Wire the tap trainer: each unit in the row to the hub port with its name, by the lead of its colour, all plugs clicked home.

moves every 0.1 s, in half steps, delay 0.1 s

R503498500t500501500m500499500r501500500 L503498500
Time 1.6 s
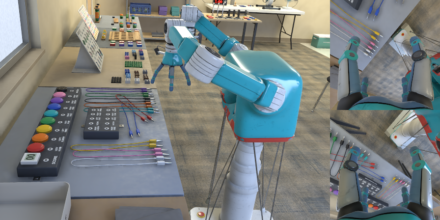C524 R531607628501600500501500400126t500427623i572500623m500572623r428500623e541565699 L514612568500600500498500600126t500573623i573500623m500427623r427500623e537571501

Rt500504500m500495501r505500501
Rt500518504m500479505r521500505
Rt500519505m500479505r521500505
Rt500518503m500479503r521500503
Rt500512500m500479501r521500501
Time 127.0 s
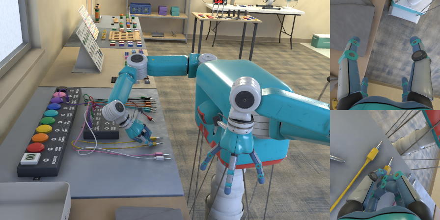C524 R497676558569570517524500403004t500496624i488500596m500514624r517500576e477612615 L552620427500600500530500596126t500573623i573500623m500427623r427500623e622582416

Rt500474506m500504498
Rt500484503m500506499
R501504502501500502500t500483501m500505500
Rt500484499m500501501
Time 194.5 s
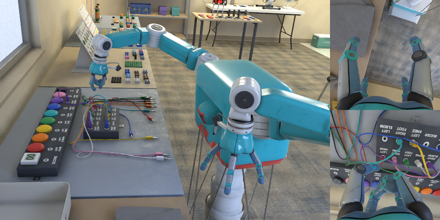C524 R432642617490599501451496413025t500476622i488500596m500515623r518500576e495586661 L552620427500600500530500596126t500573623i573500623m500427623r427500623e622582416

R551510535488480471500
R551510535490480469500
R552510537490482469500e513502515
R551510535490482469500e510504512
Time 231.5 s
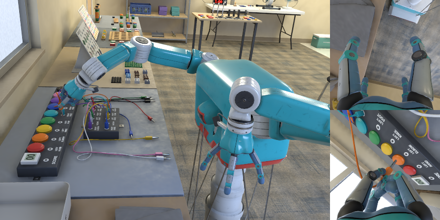C524 R408636550434573517490513401008t500493626i488500596m500515624r518500575e479590606 L552620427500600500530500596126t500573623i573500623m500427623r427500623e622582416

R477574470502502509500
R494578490501500504500
R507556502
R514530504
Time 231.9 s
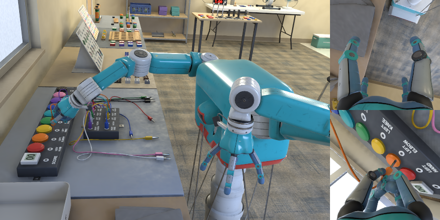C524 R404651544430569519488514402008t500493626i488500596m500515624r518500575e481601594 L552620427500600500530500596126t500573623i573500623m500427623r427500623e622582416

R511510507
R508506504
R504502502
hold
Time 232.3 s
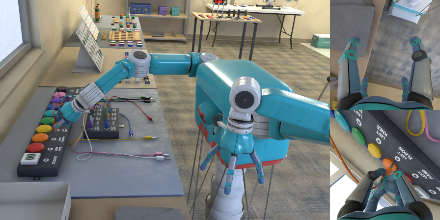C524 R406654544430569518488514402008t500493626i488500596m500515624r518500575e480603596 L552620427500600500530500596126t500573623i573500623m500427623r427500623e622582416

hold
R497504503496500501500
R493512504491500502500
R491514502493500501500
R492510499
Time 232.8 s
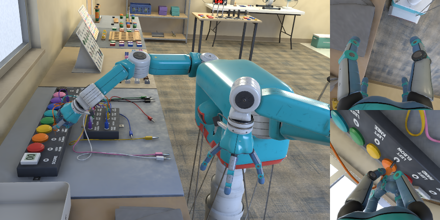C524 R405656545430570516488511401008t500493626i488500596m500515624r518500575e480604597 L552620427500600500530500596126t500573623i573500623m500427623r427500623e622582416

R495508497
R495508497
R499510498
R503510500e502500499
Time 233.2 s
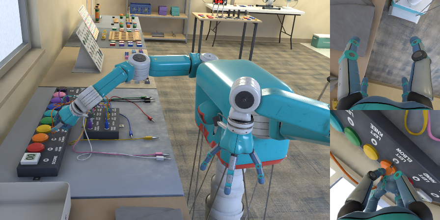C524 R403659544430570515488510401008t500493626i488500596m500515624r518500575e480606595 L552620427500600500530500595126t500573623i573500623m500427623r427500623e622582416

R504506502
R501502502
R501502502
hold
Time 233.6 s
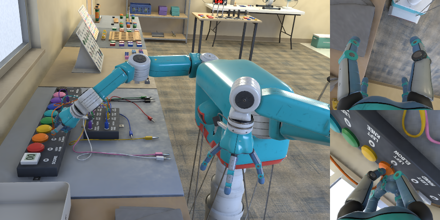C524 R403660544430570515488509401008t500493625i488500596m500515624r518500575e480606595 L552620427500600500530500596126t500573623i573500623m500427623r427500623e622582416

hold
R504504502
R505510503
R500514503
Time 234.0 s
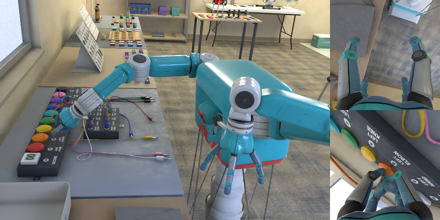C524 R404661544430570515488509401008t500493625i488500596m500515624r518500575e480606595 L552620427500600500530500596126t500573623i573500623m500427623r427500623e622582416

R494518500
R494522500
R498516501
R505520503
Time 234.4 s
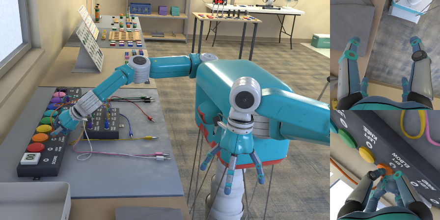C524 R403663544430569515488509401007t500493625i488500596m500514624r518500575e480608594 L552620427500600500530500596126t500573623i573500623m500427623r427500623e622582416

R511522507
R510524505
R507524505
R503528503
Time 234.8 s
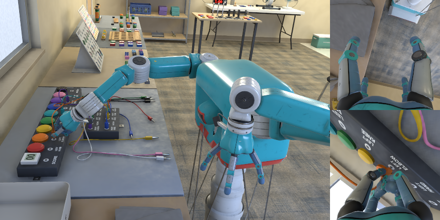C524 R403664544429569515488509401008t500494625i488500596m500515624r518500575e480609595 L552620427500600500530500596126t500573623i573500623m500427623r427500623e622582416

R498532501
R501530502
R503530503
R503532503
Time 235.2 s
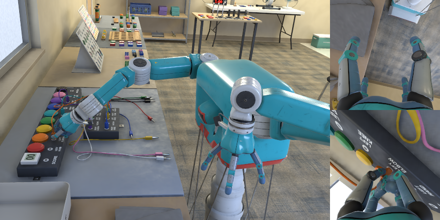C524 R403666544429569515488509401007t500494625i488500596m500515623r518500575e480610594 L553620427500600500530500596126t500573623i573500623m500427623r427500623e622582416

R503528503
R504518505
R504506505
R503506503
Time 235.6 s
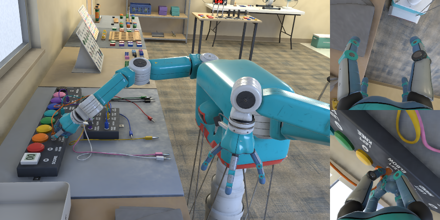C524 R403666544429569515488509401007t500493625i488500596m500514623r518500575e480610594 L552620427500600500530500595126t500573623i573500623m500427623r427500623e622582416

R503506503
hold
hold
Rt500482505m500501499
Rt500484502
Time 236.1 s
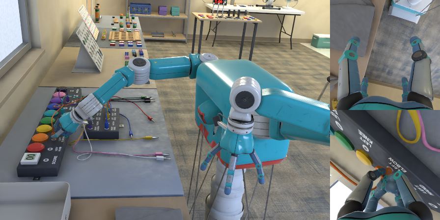C524 R403666544430569515488509401008t500493625i488500596m500515623r518500575e480610594 L552620427500600500530500596126t500573623i573500623m500427623r427500623e622582416

Rt500484502m500502499
Rt500484500m500500499
Rt500486499m500498499
Rt500492499m500495500
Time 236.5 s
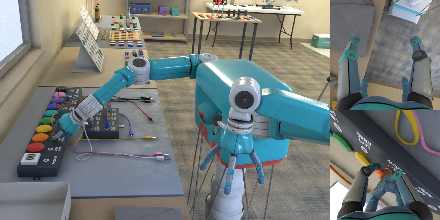C524 R403667544430570515488509401029t500475628i488500596m500517623r518500575e480610594 L552620427500600500530500596126t500573623i573500623m500427623r427500623e622582416

Rt500498499m500493500
Rm500491500
Rm500490499
Rm500490497
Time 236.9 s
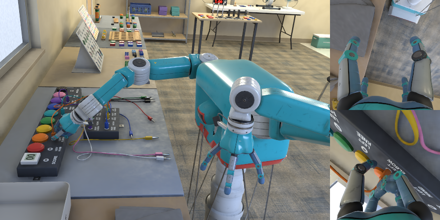C524 R403667544430570515488509401035t500468627i488500596m500516624r518500575e480610594 L552620427500600500530500595126t500573623i573500623m500427623r427500623e622582416

Rt500498501m500490495
Rm500496497
R500498506m500500498
R499486498491502502500m500503498
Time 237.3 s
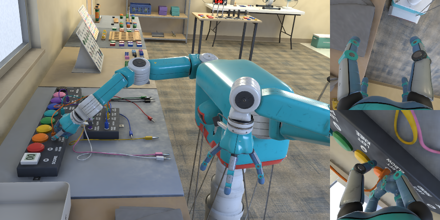C524 R403667544430570515488509401034t500466628i488500596m500514624r518500575e480610594 L552620427500600500530500595126t500573623i573500623m500427623r427500623e622582416

R498472491483502504500m500504498
R498470494485500504500m500502498
R501476502t500504498m500499500
R503486503t500507497m500498501
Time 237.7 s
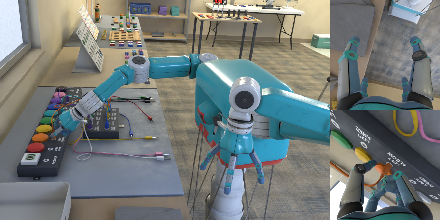C524 R403663543429570510487501401038t500466628i488500596m500517622r518500575e480608597 L552620427500600500530500596126t500573623i573500623m500427623r427500623e622582416

Rt500507497
Rt500505498
Rt500503498m500499500
Rt500487500m500491500
Rt500497498m500490499
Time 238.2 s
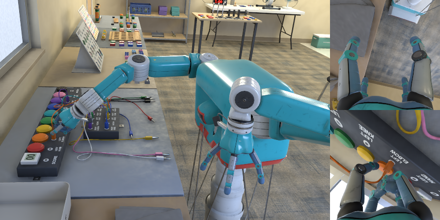C524 R403662543429570509488501401028t500474624i488500596m500516623r518500575e479608598 L552620427500600500530500596126t500573623i573500623m500427623r427500623e622582416

Rt500518499m500489498
Rt500517501
Rt500516500m500494497
Rt500514497m500491495
